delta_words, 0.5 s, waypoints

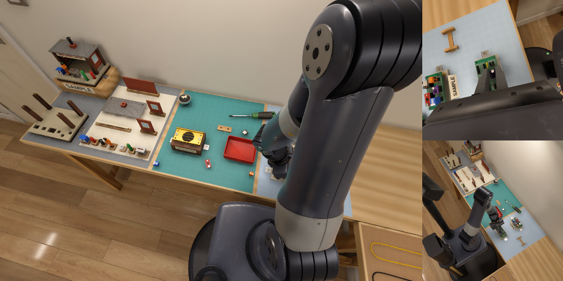R 282 649 248, 56 82 -12, -24 2 -97, 16. Base. Head 14 60. Camera 706, 0 86 50, 100 0 0

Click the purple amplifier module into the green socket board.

R right 4 down 4 near 2 tipright 2 close 15 B500500500
